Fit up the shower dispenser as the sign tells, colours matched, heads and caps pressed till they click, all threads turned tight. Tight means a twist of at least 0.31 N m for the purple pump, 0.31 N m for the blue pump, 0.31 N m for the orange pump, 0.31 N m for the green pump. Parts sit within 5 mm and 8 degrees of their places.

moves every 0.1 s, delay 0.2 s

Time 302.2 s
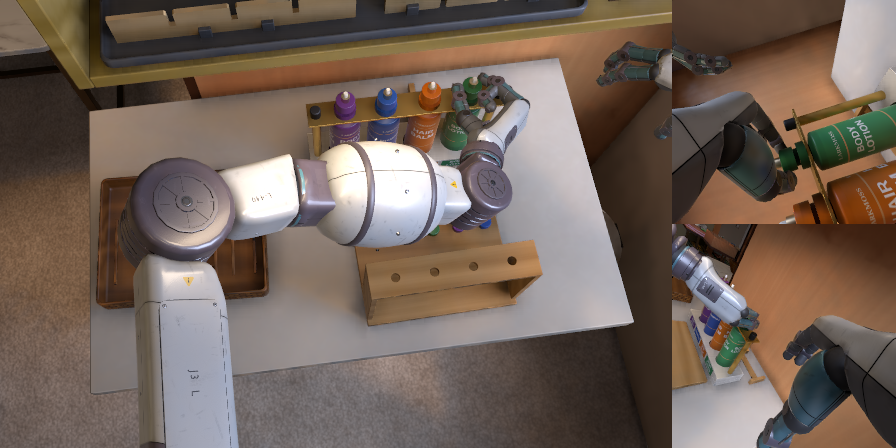C570 R625728388476595520428469562103t522495653i530617654m505619654e694673257 L561738402463530588409505460015t521466653i523416655m509444579e458671316

Rt500511500i500490500m500490500 Lt501505500i500495500m500500501
Rt500511500i500490500m500489500 Lt501512500i499490500m500501506
Rt500511500i500489500m500489500 Lt501513500i499488500m500502509
Rt500511500i500489500m500489500 Lt500509500i499493500m500502509
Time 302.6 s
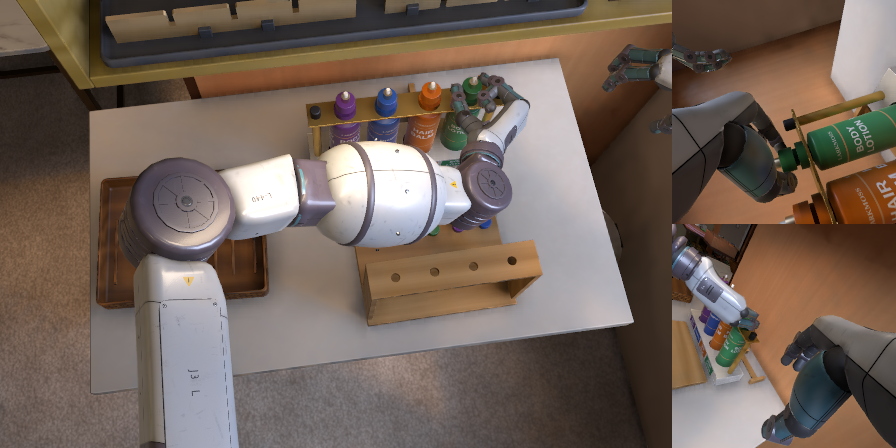C570 R625728388476595520428469562076t521508653i530604655m505606654e694673257 L561739402463531588409505460020t521469653i523413654m509444579e458671316

Rt500510500i500495500m500490500 Lm500500507
Rt500509500i500496500m500495500 Lm500499505
Rt500499500m501500500
Rt500502500i500494500m500498500
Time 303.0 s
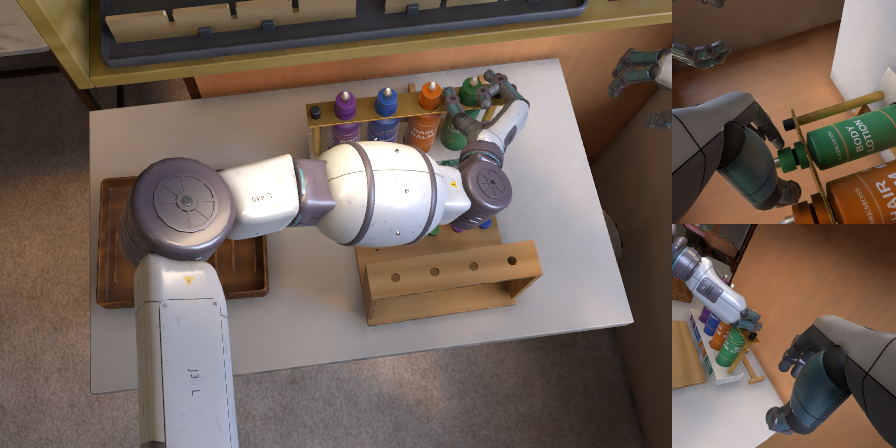C570 R625728388476595520428469562051t521521653i530593655m505592654e694673257 L561739402463531588409505460035t521480653i521404654m509446590e458671316

Rt500501500i500499500m500498500
Rt500502500i500499500m500499500 Lm500500501
Rt500506499i500498499m500498499
Rt500502500i500501500m500499500
Rt500501500m500500501
Rm500501500
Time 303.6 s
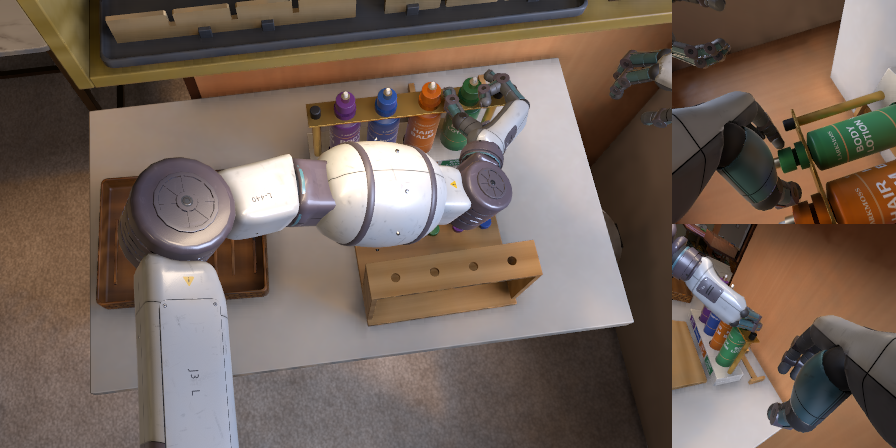C570 R625728388476595520428469562042t521526653i530588654m506590654e694673257 L561739402463531588409505460036t521480653i521404654m509445593e458671316

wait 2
R498500501500499500500 L500497500
R495500502500496499500 L500491500e501492500
R489501504500492498500 L501484497500502500500e497485499
R483501507500487497500 L504479491498505501500
R478501508500483496500 L506486485496510501500
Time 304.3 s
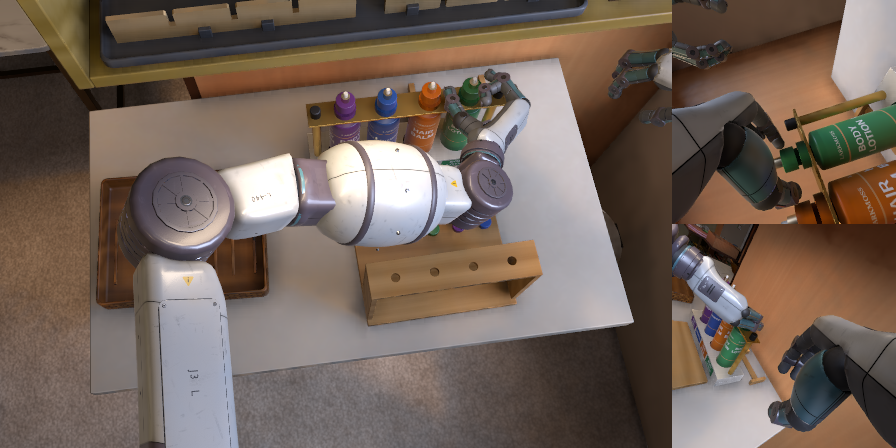C570 R624728388476595520425469559044t521526653i530590655m506591654e692673260 L561736402463530588409505460036t521481653i521404654m509445593e458668316

R475500509500482496500 L507498479495514502500
R474501510500482496500 L504514478495516502500e480496495
R473500510500481496500 L500524481495518502500e478504495
R473499510501481496500 L496533487496516501500e476515495
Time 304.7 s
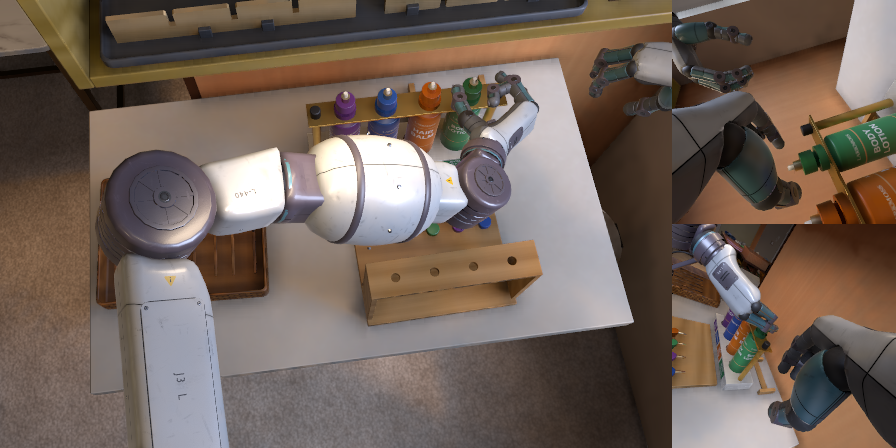C570 R615729391477596515412473540044t521526653i530590655m506591654e686673273 L565733395476534591403501474036t521480653i521404654m509445593e451663315

R472501509500481495500 L492544491497512500500e477532496
R470498509500481495500 L493542496499508499500e483536496
R469497509500481495500 L495531499500504499500e489530497
R468496508500482495500 L498516500501502499500e495518498
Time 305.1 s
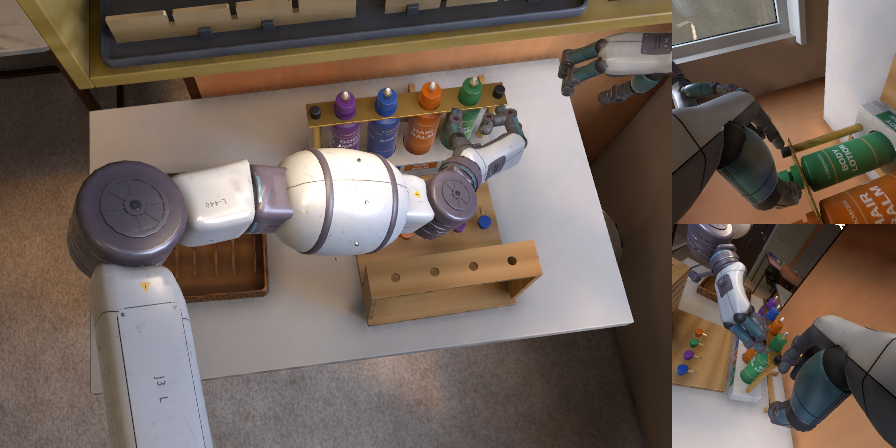C570 R606729394479597510404478518044t521526653i530590655m506591654e679672283 L564745391492538592400499491036t521480653i521404654m509445593e445669313

R468497507500482495500 L499509499e498509499
R467494507500481496500
R467495506500481496500
R468498506500482495500e463494530
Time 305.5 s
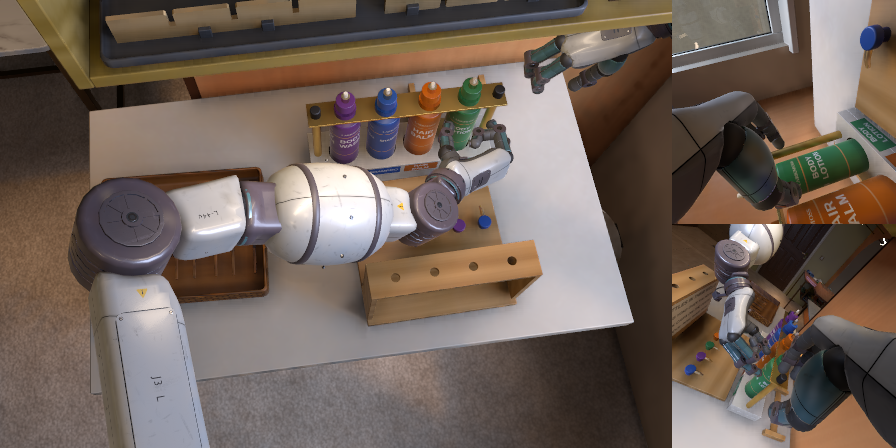C570 R591727398484599505402485489044t521526653i530590655m506591654e663670301 L563753390496537593400500495036t521480653i521404654m509445593e442678312

R469499506500482495500e462492528
R471498505500481495500
R473499504500481495500
R475500504500481495500
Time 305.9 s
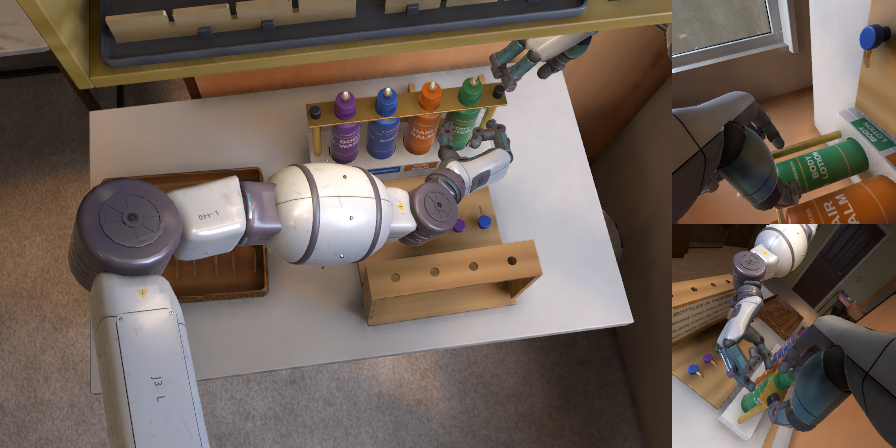C570 R580726400488599502406490467044t521526653i530590655m506591654e652669310 L563754390496537593400500495036t521480653i521404654m509445593e442678312

R476502503500482495500
R477503503500482495500e460496518
R479503503500482495500e460495516
R482502502500485496500
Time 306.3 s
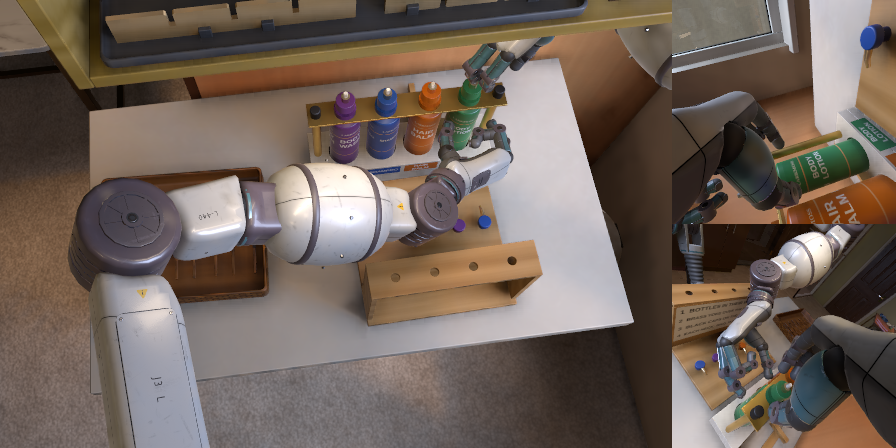C570 R569726401495600500420496441044t521526653i530590655m506591654e632668321 L563754390496538593400500495036t521480653i521404654m509445593e442678313

R487503501500489497500
R493502501500494498500
hold
hold
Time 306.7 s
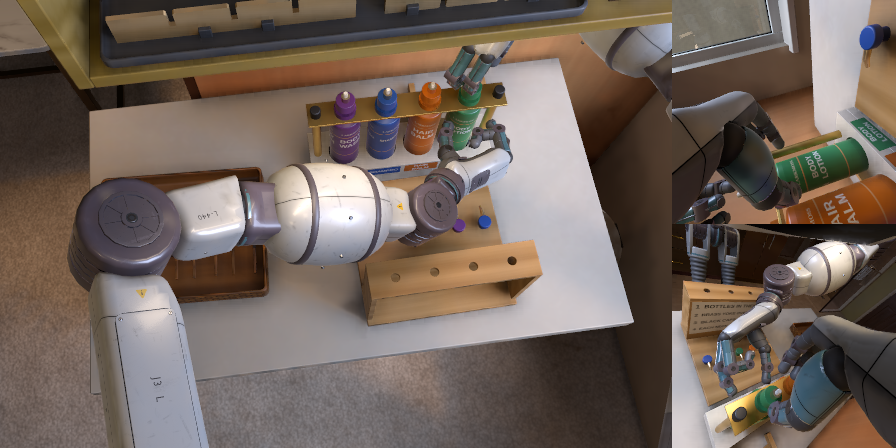C570 R563727402499600499433499426044t521526653i530590655m506591654e621667325 L563754390496538593400500495036t521480653i521404654m509445593e442678312

hold
hold
hold
R500506500 L500500504
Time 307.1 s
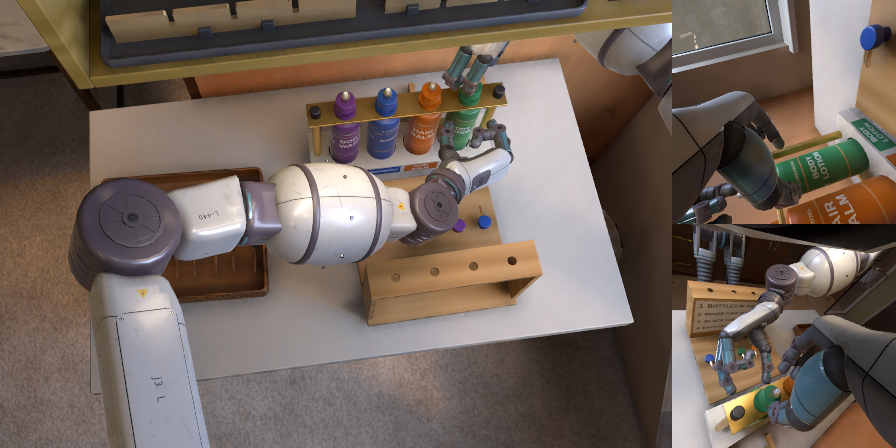C570 R562727402500600500433499426044t521526653i530590655m506591654e621667325 L563754390496538593400500495036t521480653i521404654m509445593e442678313

R500514500 L500500507
R500522500 L500500510
R500524500 L500500511
R500521500e500507500 L500500512
R500515500 L500500511
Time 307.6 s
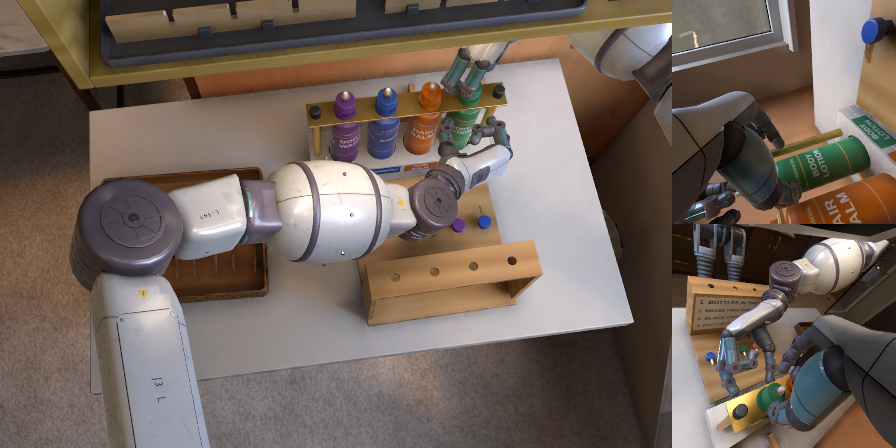C570 R562732402500600499433500426044t521526653i530590655m506591654e620670325 L563754392496538593400500495036t521480653i521404654m509445593e442678313

R500507500501499500500 L500500511
L500499510
L500500510
L500500509e504499501
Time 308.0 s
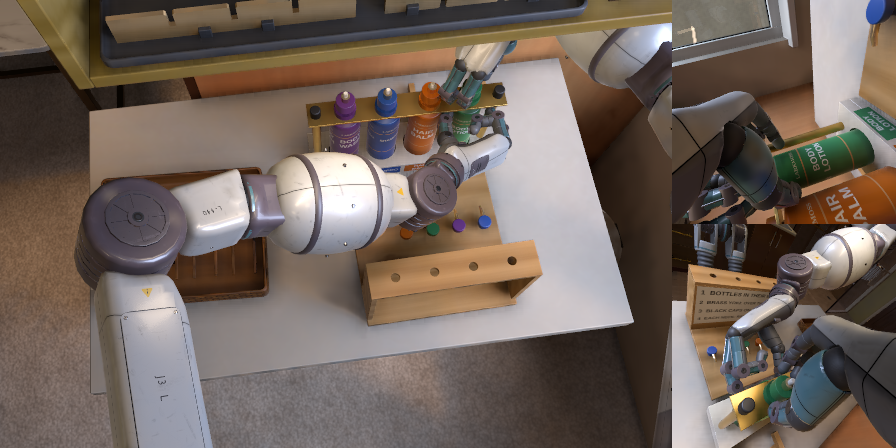C570 R562739402500600500434500425044t521526653i530590655m506591654e620673326 L563754398496538593400500495036t521480653i521404654m509445593e444679313

Le503498501
L501500504
hold
Li499497500
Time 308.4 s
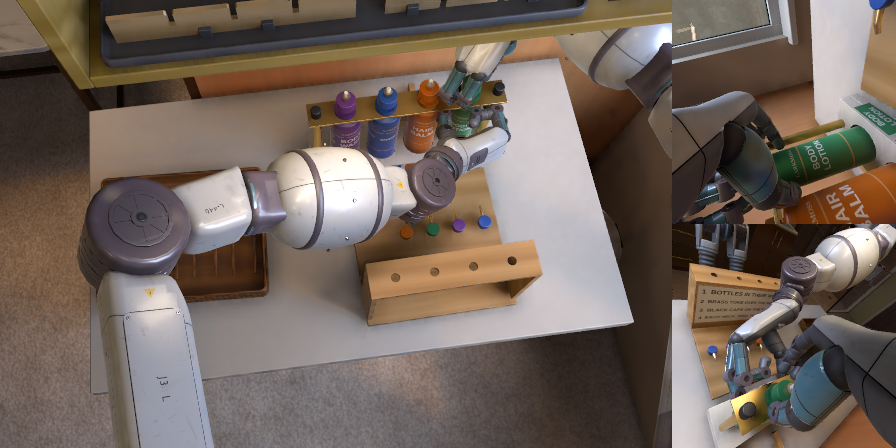C570 R562739402500600500434500425044t521526653i530590655m506591654e620672325 L563753400496537593400500496035t521480653i522405654m509445593e444678313

hold
L500500500
Rt500504500i500497500m500497500 Lt500496500i500502500
Rt500505500i500495500m500496500 Lt500495500i500504500
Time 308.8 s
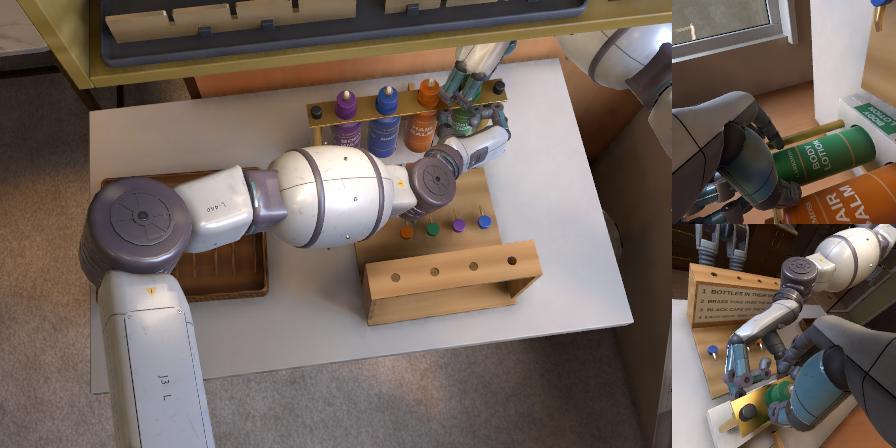C570 R562739402500600500434500425044t521525653i530590655m506591654e621673326 L563754401496538593400500496035t521480653i521405654m509445593e445678313

R499499501t500505500i500495500m500496500 Lt501500500
Rt500499500i500495500m500496500 Lt500501500i501504500
R499500500i500495500m500496501 Li501504500
Ri500495500m500496501 Li501504500
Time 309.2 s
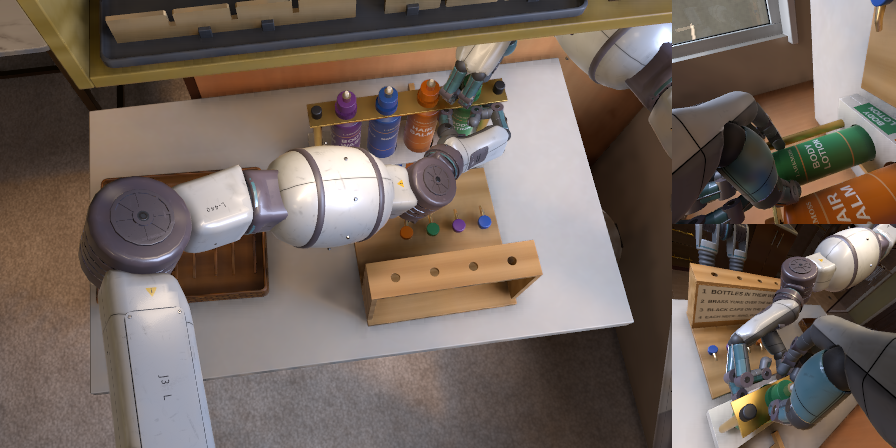C570 R563739402500600500434500425037t522528653i530586655m506587654e620672326 L563754401496538593400500495032t522479653i522408654m509445593e445678313

Ri500495500m500495500 Li500504500
Ri500495500m500494500 Li500504500
Ri500495500m500494500 Lt500492499i500505499m500500499
Ri500495500m500495500 Lt501477496i502518496m500500496
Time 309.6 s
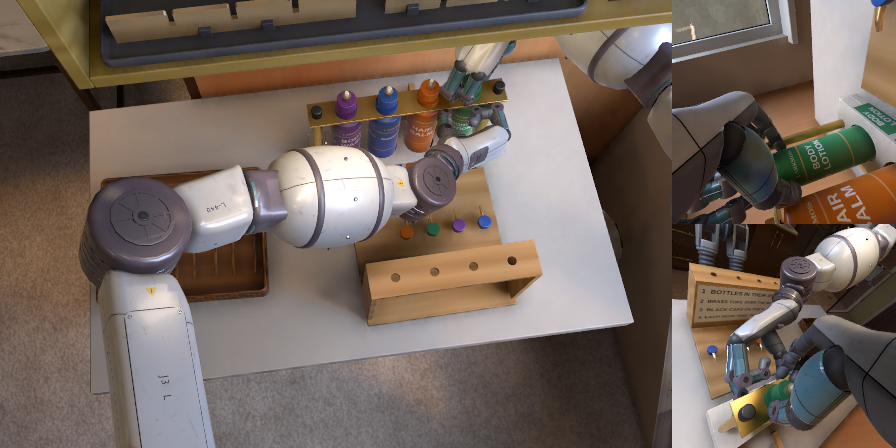C570 R562739402500600500434500425033t522527653i530579655m506581655e620673326 L563754401496538593400500495031t521480653i522412655m509445593e445678313

Ri500495500m500494500 Lt503464491i505530490
Ri500495500m500494500 Lt504463490i506534488m500500496
Ri500494500m500500499 Lt503462489i506536487m500500496
Rt500505500i500499500m500498499 L500500500m500500496
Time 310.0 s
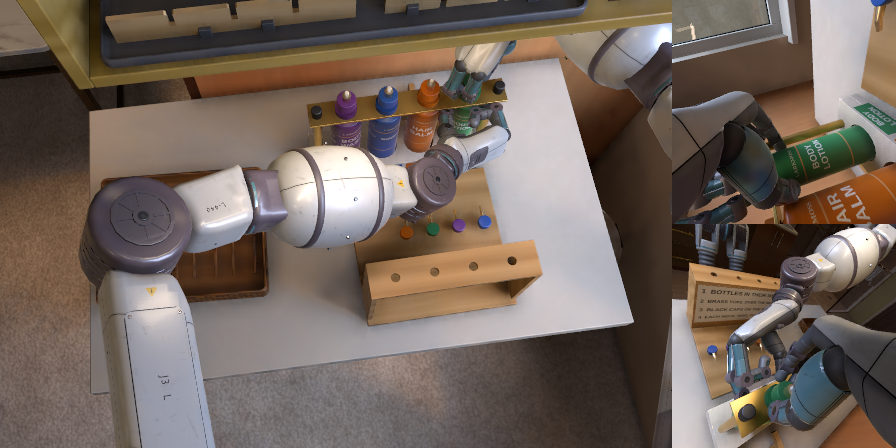C570 R562739402500600500434500425027t522526653i530573655m506575655e620673326 L563754401496538593400500495026t521476653i523413654m509445589e445679313

Rt501519497i499492497m500494498 Lm500500496
Rt502529493i499485493m500490496 Lm500500496
Rt502529492i499484493m501489495
Rt502530492i500482493m501487495 Lm500500496
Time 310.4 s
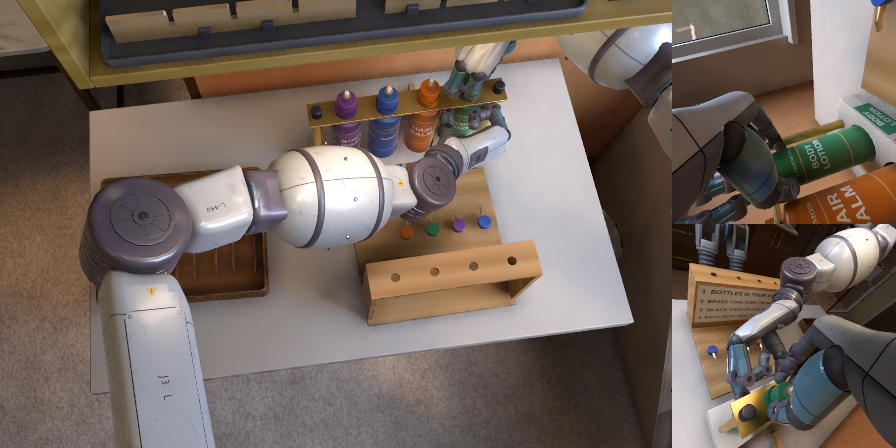C570 R562739402500600500434500425024t522528654i530570655m505574655e620672326 L563754401496538593400500495026t521476653i522414654m509445584e444679313

hold
Rt501529492
Rt501530492i498485494 Lm500499498
R500500500
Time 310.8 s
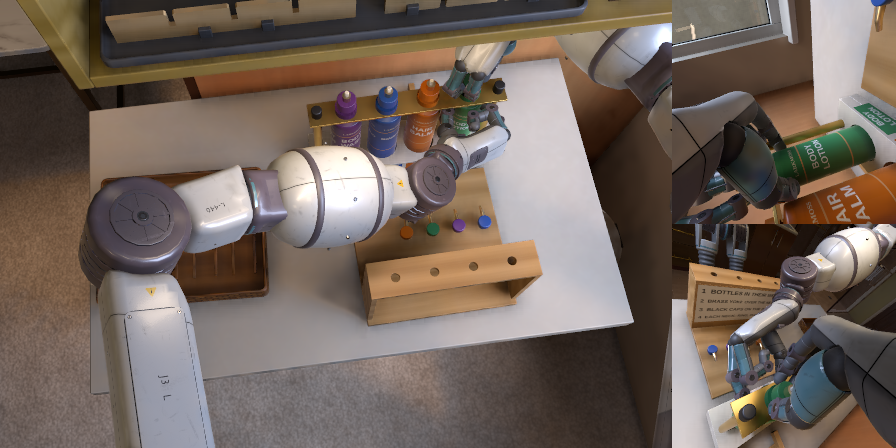C570 R562739402500600500434500425022t522528654i531568654m505573655e620672326 L563754401496538593400500495026t521476653i522414654m509445580e444679313

R500500500500512500500
R500500499500533500500e540497485
R501501499500549500500
R502501498500555501500t503533490i499482492m501486494e564491468
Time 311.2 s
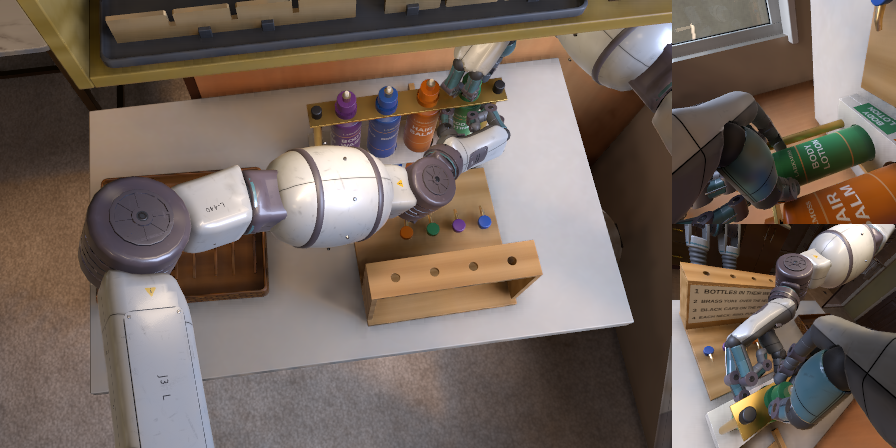C570 R562739402501600500421501439022t521528654i530568654m505573655e627672323 L563754401496538593400500495026t521476653i522414654m509444578e444679313

R502501497501554502500t504537488i499480491m501485493
R501501497501550502500t505540486i498478490m501484492e549484470
R500501498501546502500m502483492
R500501499501540501500m502482492e525475480
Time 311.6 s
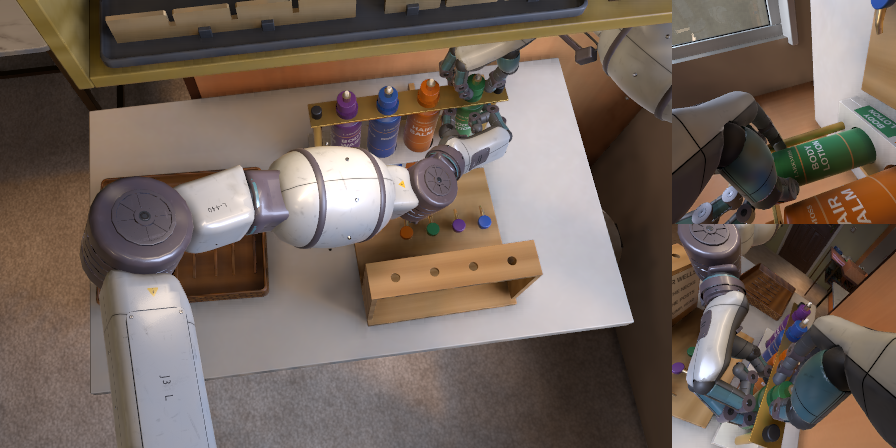C570 R562739402501600500400501508020t521530653i531568654m504574655e648667312 L564754400496538593400500496026t520475653i522413654m509444578e445678313

R501501498500535501500
R501501498500532501500
R501501498500531500500e502467492 Lt506463490
R501501498500529500500e494461496
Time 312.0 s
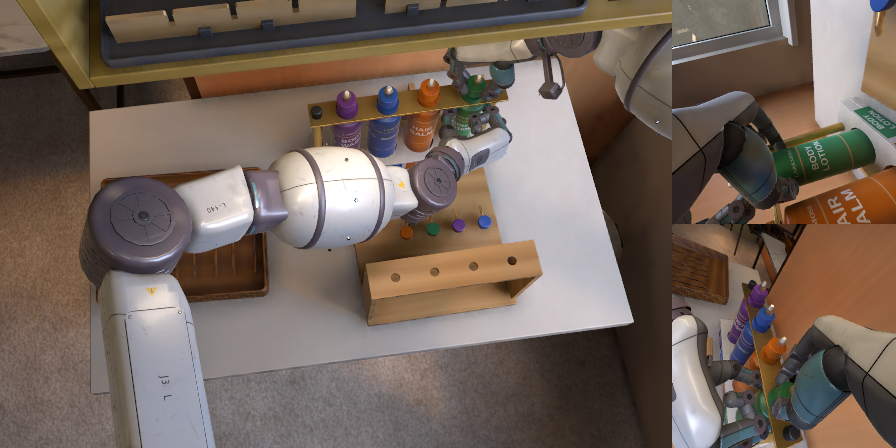C570 R561739402500600500417500556021t519530653i528569654m504575656e655658306 L564754400496538593400500496026t520475653i522413654m509444578e445678313

R501501497500527499500e492467498
R501503497500527499500e496484499
R501503497499528499500e500499501
R501502497499531499500t509537488m503479491e502513502 Le499501500
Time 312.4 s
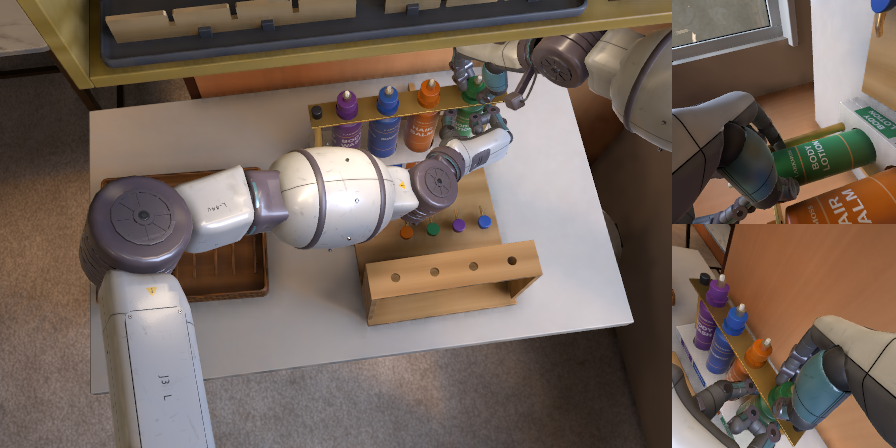C570 R561739402499600500440499580021t517531653i528569654m504576656e654647304 L564754399496538593400500496026t520475653i522413654m509444578e445678313

R501501497499534499500e501523505
R500502497500537499500t508537488i501476489m502481492e497530509
R500502497500544499500e488525514
R499502496499550500500
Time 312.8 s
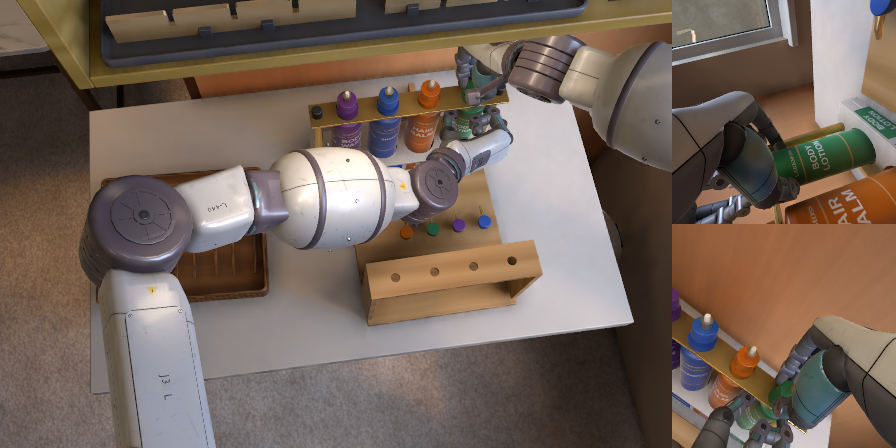C570 R561739402499600500485499599020t517533653i531569655m506578657e654654306 L564754399496538592400500496026t521476653i522414654m509444578e445678313

R497502497499554500500t506536487i493477490m501474490e459501527
R497502498498554499500
R497502497498537498500
R498502495498517498500t505536486i494474488m504473490
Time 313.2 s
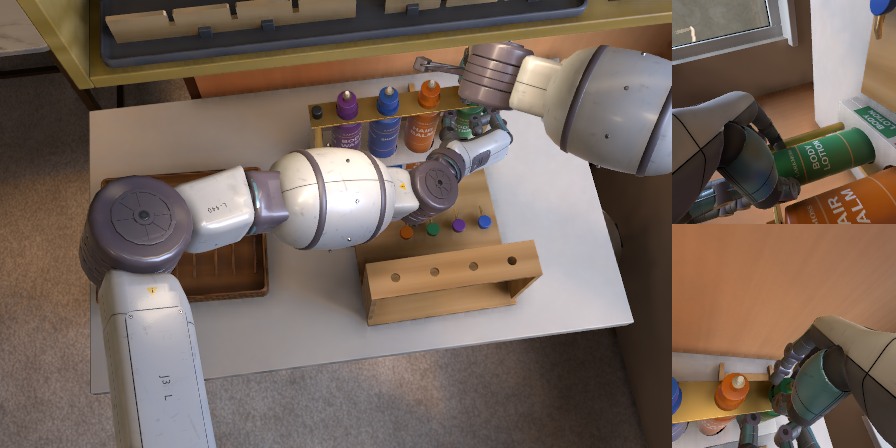C570 R561739403499600502553499585017t520537653i534567655m503580658e641657315 L564754399496538592400500496026t522476653i522414654m509444578e445678313

hold
hold
hold
hold
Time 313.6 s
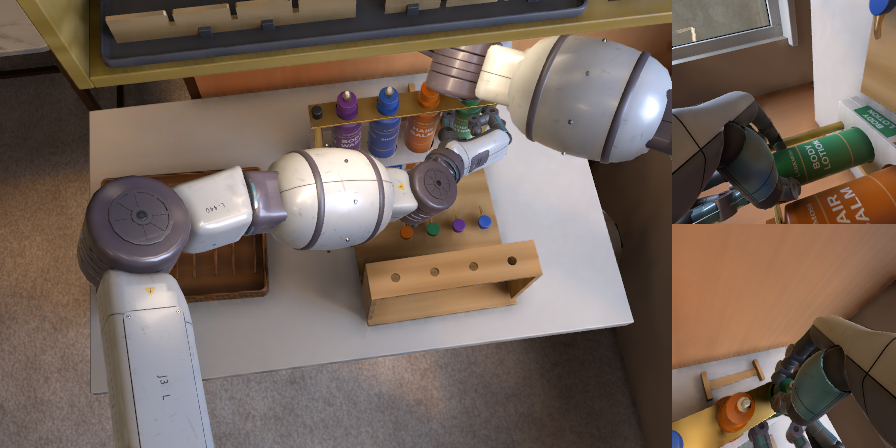C570 R561739403501600502565498576017t522536653i534568656m504580658e636658318 L563754399496538592400500496027t522476653i522414654m509444578e444678313

R501502498498500501500t502521494i496484494m501484495 L499500504t501478496i503520495
R503501499t500502500i499498500m500498500e501497499 L500500501t500498500i500502500
R503501499t500500499i500501500m500501500 L500500500t500501500i500499500
Rt500501499
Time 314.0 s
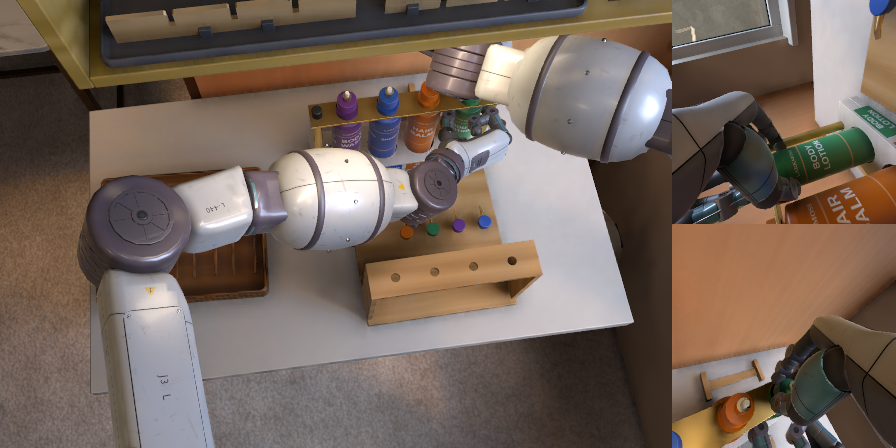C570 R562739403500600502565499576019t521534653i534568656m504579658e636657318 L563754399496538593400500495028t522477653i522413654m509444578e444678313

Rt500501499i500501499m501501499 L498500500t501500500
Rt500500499 L497499500t501501500i500500499
Rt500496500i500504500m500504500 Lt500505500i499497500
R501501500499497500500t500494500i500511499m501506498 Li499493500m500501506
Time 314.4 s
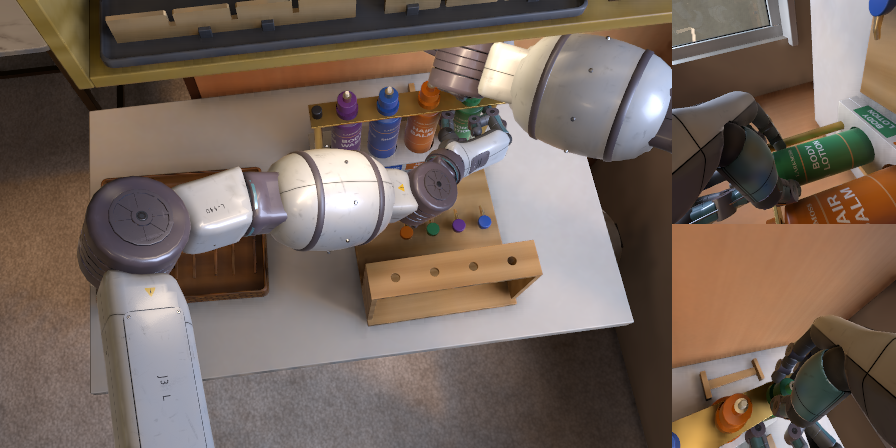C570 R562739403500600501565499576022t522534653i534571656m504582658e637657318 L563754399496538593400500495030t522478653i522411654m509444578e444678313

R501501499499478500500t500492501i498519499m502508497 Lt500503500i499493500m500502509
R502501499500458500500t500492500i495521497m502509496e537501479 Lt500501500i499494500m500501510
R504500498500448500500t500493500i495519497m502507496 Lt499500500i500499500m500500507
R503499498500447500500t500497500i497506500m500502499e539499474 L501500499m500500505
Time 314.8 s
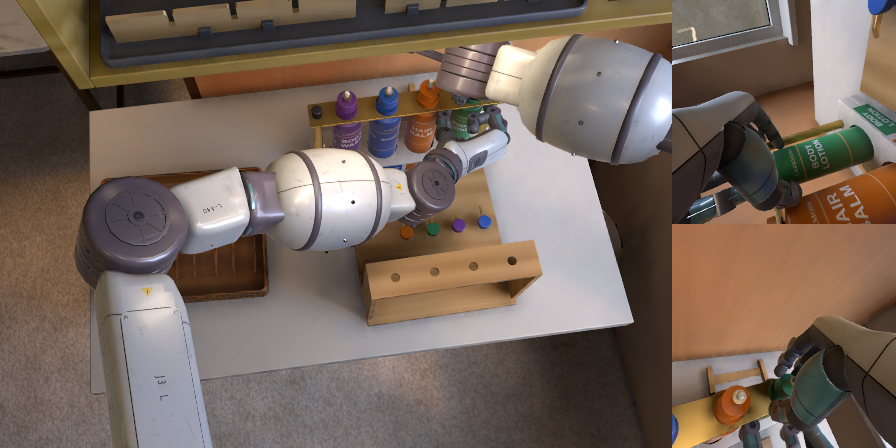C570 R562740403501600499541500591044t521525653i532589654m506591655e643657314 L562753399496538593400500495036t522481653i521402654m509446587e444678313

R502500499500452501500i499497502m500498501e531499478
R501499500501459501500t500502500i500493502m499496501 Lm500500502
R501500500500463501500e516503488
R501499501500466501500t500503500m500499500
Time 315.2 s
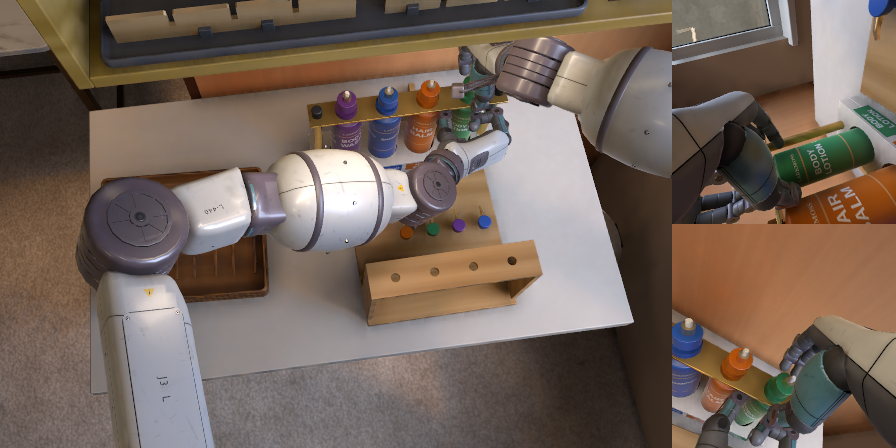C570 R562740402501600500476501597049t521523653i529593654m506592654e656657306 L563753398496538593400500495036t521481653i521403654m509446592e443678313

R502499501500468502500
R502501501500469501500
R501500501500469501500e502526502
R500500501499468501500
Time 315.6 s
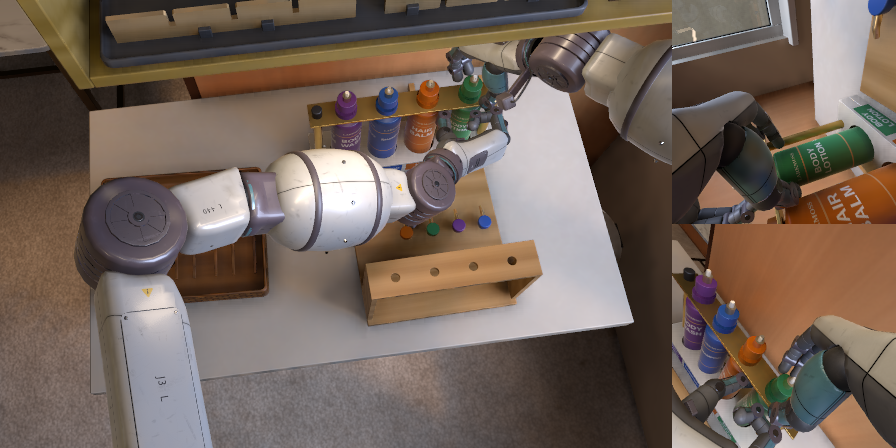C570 R563739402501600500436500577045t521525653i529591655m506591654e659661304 L563753398496538593400500495036t521481653i521403654m509446593e444678313

R501501501499467501500
R501500501500466500500
R501500501499463500500
R501500501499459500500
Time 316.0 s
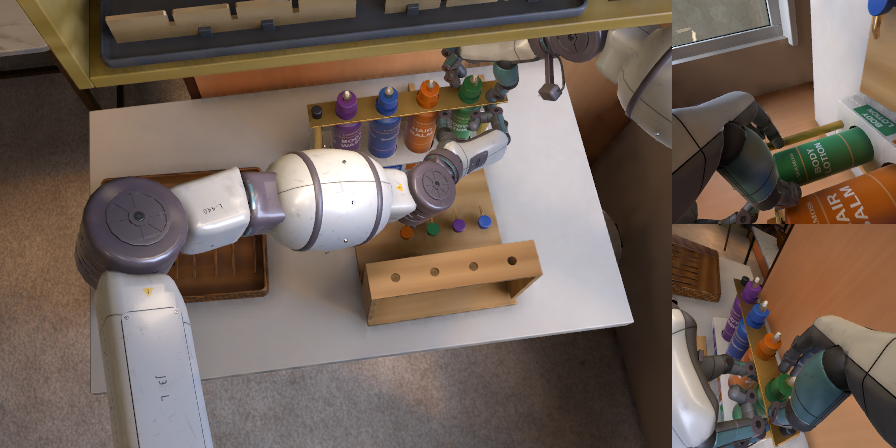C570 R563739402500600501411500546045t521525653i529590655m506591654e658669305 L563753399496538593400500495036t521481653i521403654m509446593e444678313

R500501502499454500500e461514525
R500501502499450499500
R499500502499446499500
R499501501499444498500e430501533
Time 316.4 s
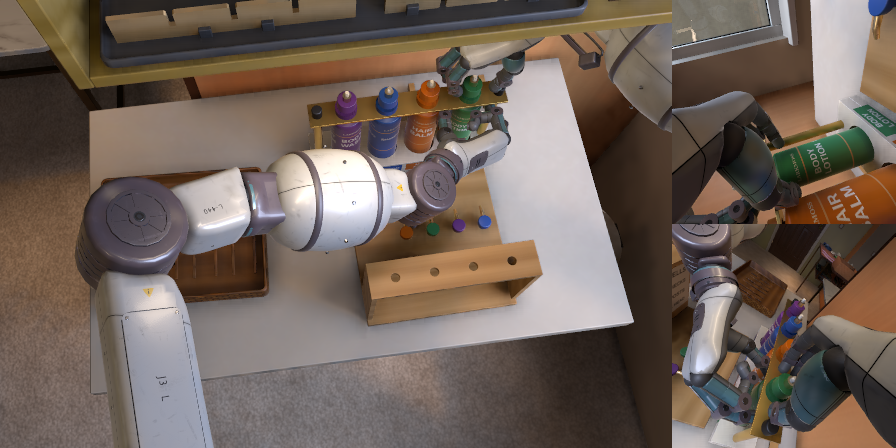C570 R564739403499600501401499489045t521525653i529590655m506591654e648677312 L563753399496537593400500495036t521481653i521403654m509446593e444678313

R498501501499452498500
R498498501499472498500
hold
hold
